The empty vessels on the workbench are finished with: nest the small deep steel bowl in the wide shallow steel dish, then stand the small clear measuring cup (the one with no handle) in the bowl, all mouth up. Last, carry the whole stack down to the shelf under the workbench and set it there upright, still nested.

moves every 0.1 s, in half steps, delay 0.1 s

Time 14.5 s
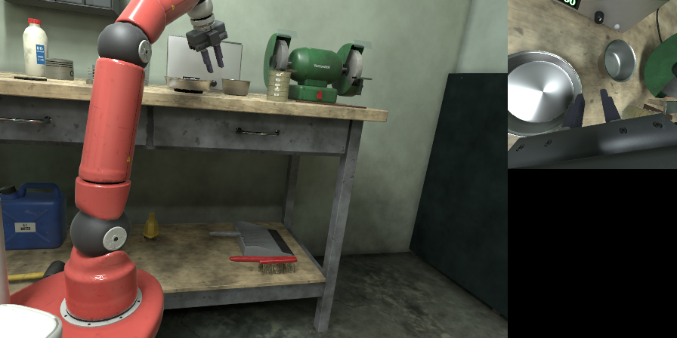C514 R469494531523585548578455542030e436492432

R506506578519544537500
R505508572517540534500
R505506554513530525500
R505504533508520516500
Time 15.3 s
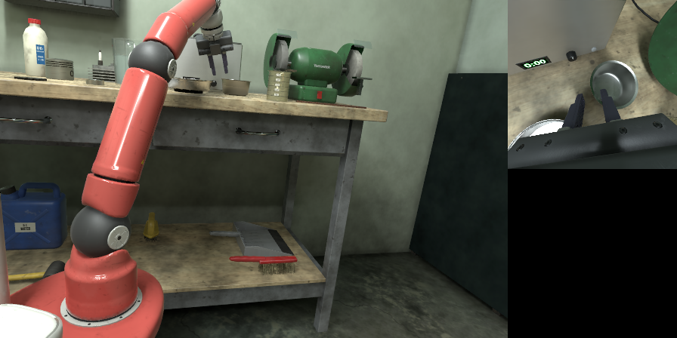C514 R470496548517583554596475509030e443497446

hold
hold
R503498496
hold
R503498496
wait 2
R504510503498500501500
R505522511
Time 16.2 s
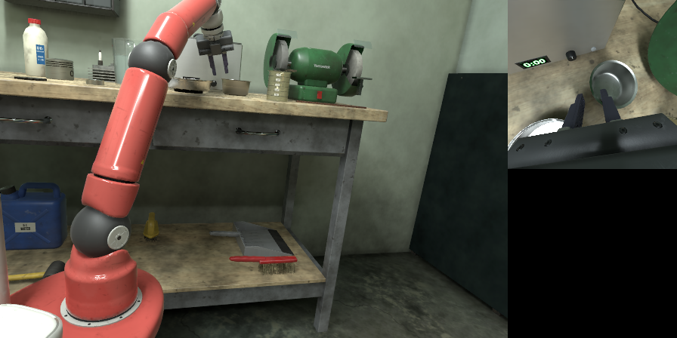C514 R470497548516583553596475509030e443497446

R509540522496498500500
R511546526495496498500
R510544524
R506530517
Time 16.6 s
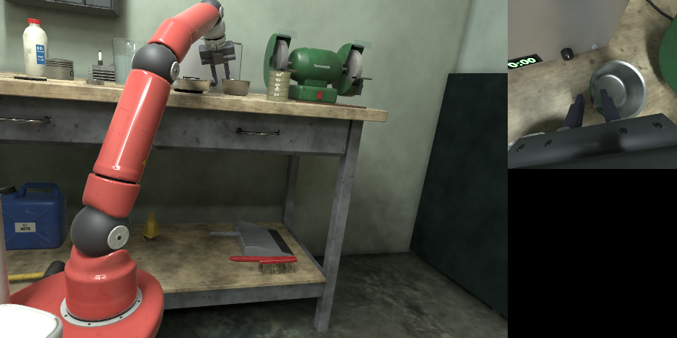C514 R472506553516585551596475511030e444498449

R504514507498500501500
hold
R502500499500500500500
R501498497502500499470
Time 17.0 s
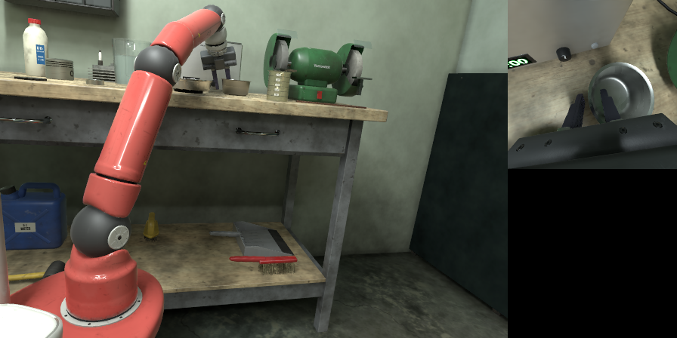C514 R473508554516585550596475512030e445498450

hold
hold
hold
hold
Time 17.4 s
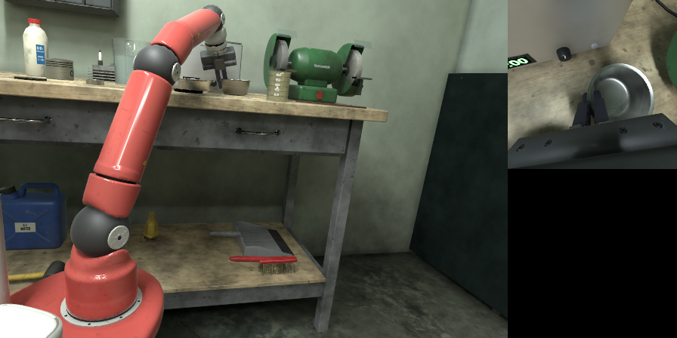C514 R473508554516585551596475512007e445498449

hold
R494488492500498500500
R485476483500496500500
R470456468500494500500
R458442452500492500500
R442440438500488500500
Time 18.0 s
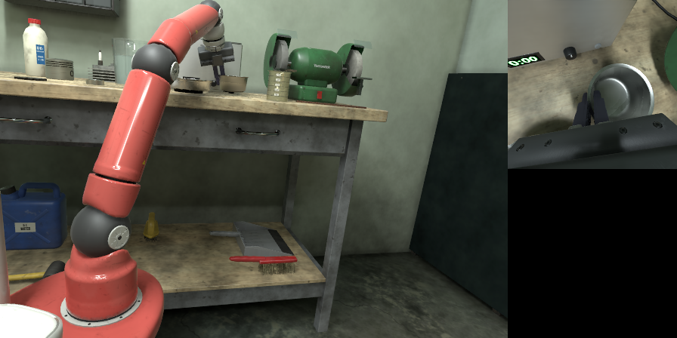C514 R469502550514585551596475514007e443497447

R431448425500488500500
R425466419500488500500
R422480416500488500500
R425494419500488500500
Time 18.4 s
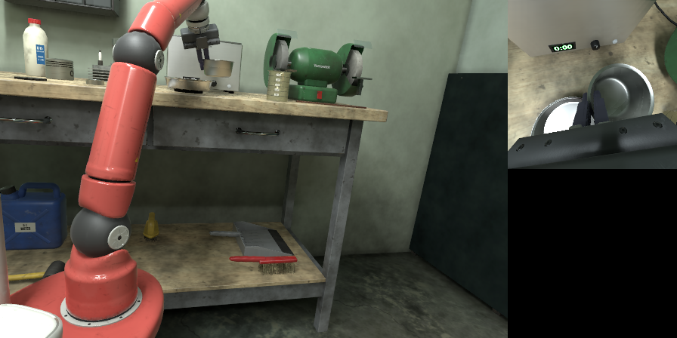C514 R454493536510585552594475523007e434491431

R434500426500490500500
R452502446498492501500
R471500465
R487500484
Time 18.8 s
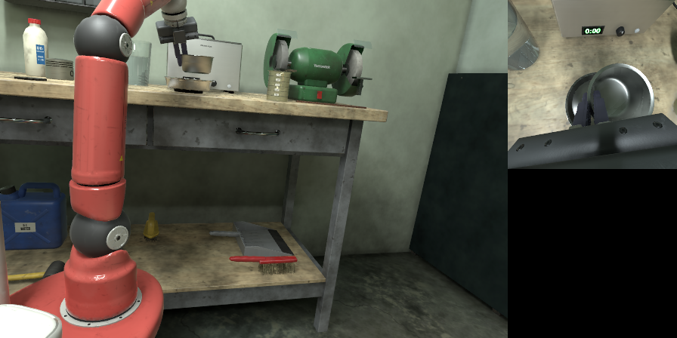C514 R442493523507585552592475529007e426490419

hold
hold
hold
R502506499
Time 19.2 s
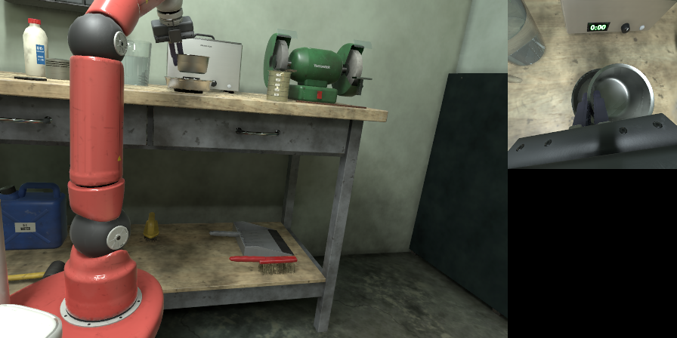C514 R440493522507585552592475529007e426490418

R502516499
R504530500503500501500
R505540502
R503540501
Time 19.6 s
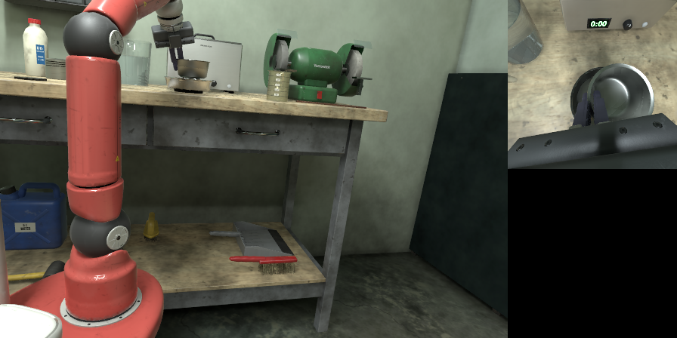C514 R441499522506585553593475529007e424490415

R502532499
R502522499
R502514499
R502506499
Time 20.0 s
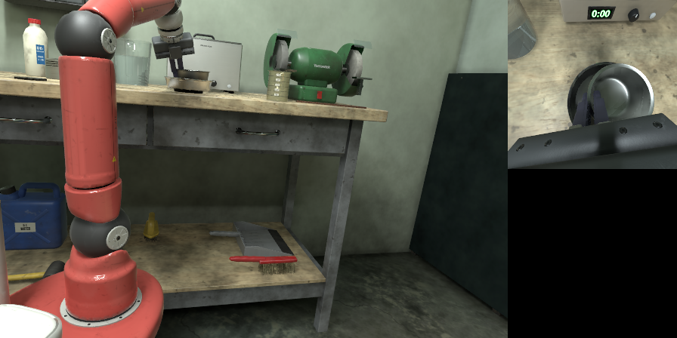C514 R441504522506584553593475529007e423490413

hold
hold
R502504499498500501517
hold
hold
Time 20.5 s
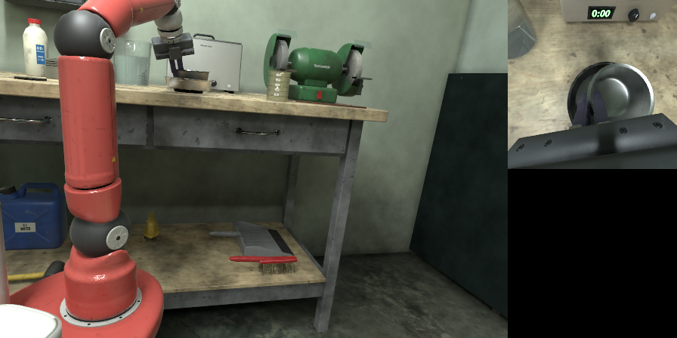C514 R441505522507585553592475529017e423490413

hold
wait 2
R501488493
R500476487
R502454477
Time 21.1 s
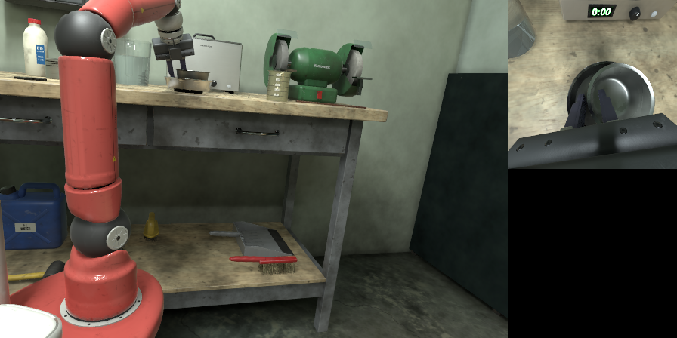C514 R441504522506585552592475529024e423490413

R510438470503502501540
R533434477504508504540
R560440485505514506540
R587454494507518510540
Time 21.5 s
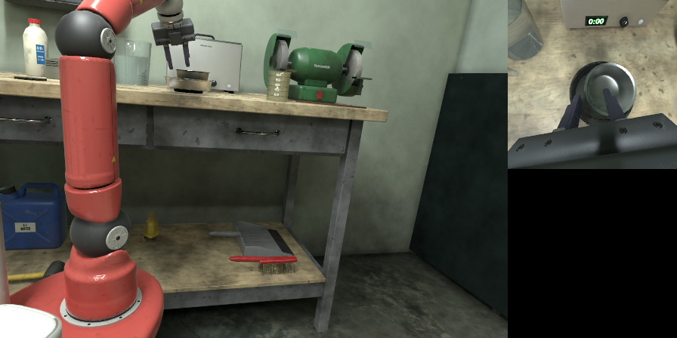C514 R445492517507584554594476525054e425490415

R601466496508520512531
R610476496510522511500
R612484495509524509500
R610490496509524509500
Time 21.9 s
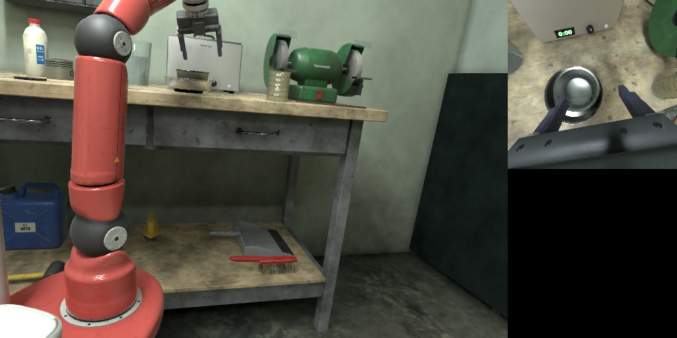C514 R465485517509581558598482510092e430490420

R612494495510524511500
R613496497510522511500
R612496495510522511500
R612498495510522511500
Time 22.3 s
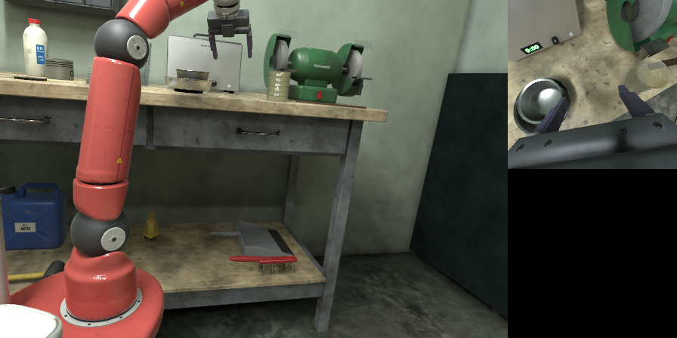C514 R488484516513578561599490493092e439491427

R609498494509522509500
R601498496509520509500e561516527
R588500496508518507500e558518522
R565498496507514505500e544514516
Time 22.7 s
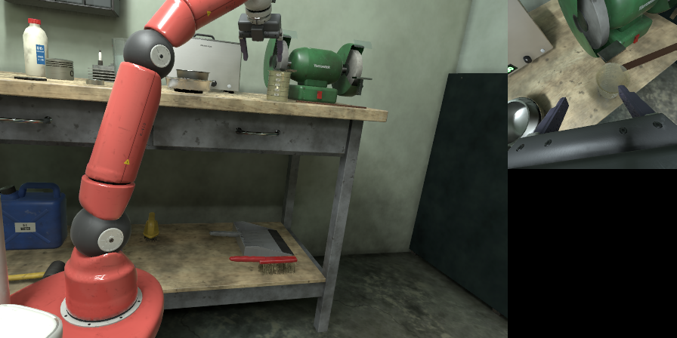C514 R509484515516575564598498478092e451494432

R539498498504508503500
R517498498501504502500
hold
hold
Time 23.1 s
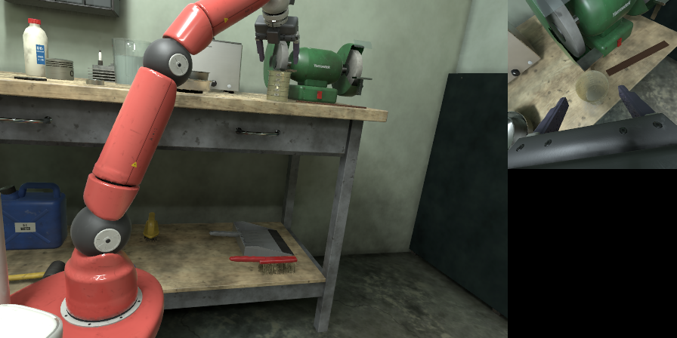C514 R517484515518575564596500473092e455496434

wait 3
R497498499
hold
R497498499
hold
hold
R500504504
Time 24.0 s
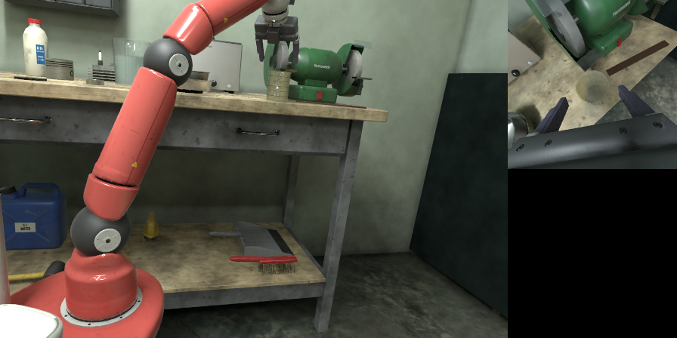C514 R516484515518575564596500473092e455496434

R502514513
R505526522
R508536529
R510540533502500499500
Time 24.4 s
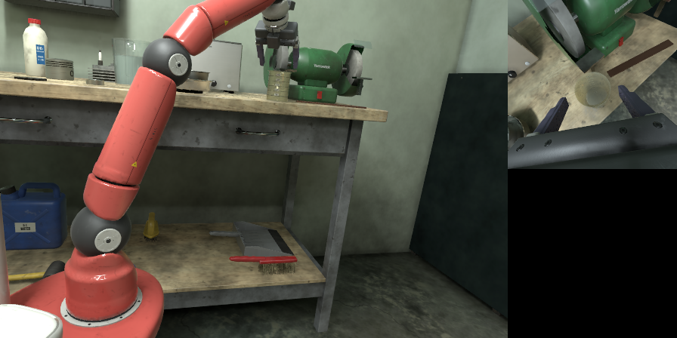C514 R518489520518575564596500473092e454496435

R510538533
R506528526
R505520518
R502510508
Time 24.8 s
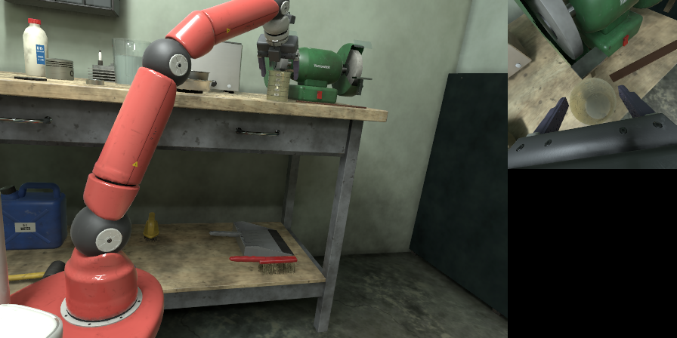C514 R519496526518574565596500473092e454496436

hold
hold
R499498498500500500496
hold
hold
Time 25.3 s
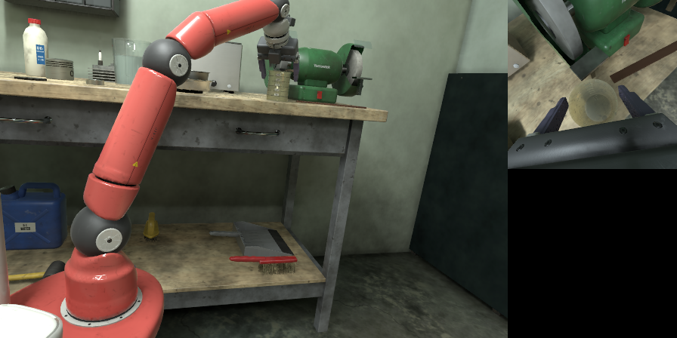C514 R519496526518574565596500473088e454496436

R499498498500500500496
hold
R499498498500500500496
hold
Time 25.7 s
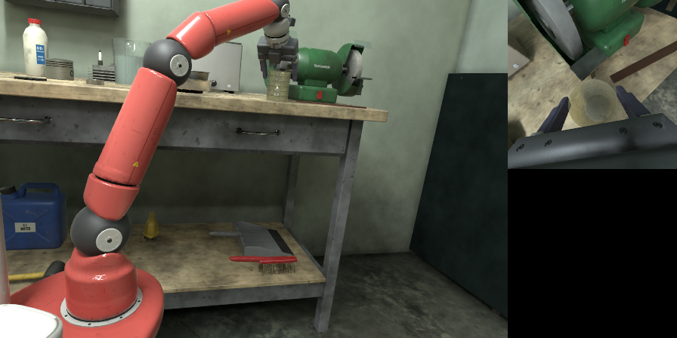C514 R519496526518574564596500473080e454496436

R499498498500500500496
hold
R499498498500500500496
hold
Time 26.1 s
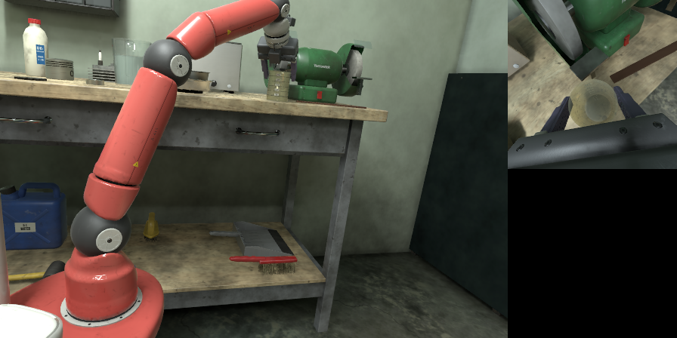C514 R519496526518574564596500473075e454496436

R499498498500500500496
hold
R498498496500500500496
hold
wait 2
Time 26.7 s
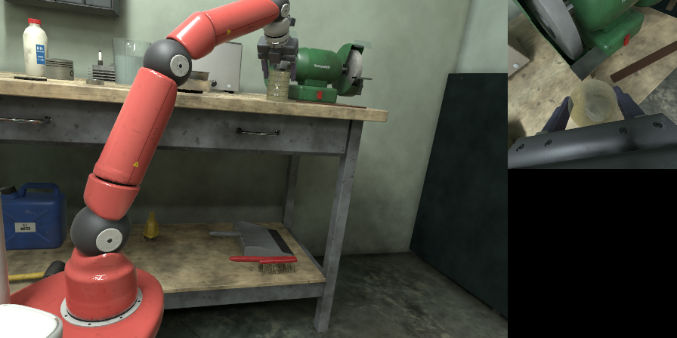C514 R519496526518574564596500473074e454496436

R496490493
R490480485502498499500
R476462474502496499500
R460450469500492500500
R436442479500488500500
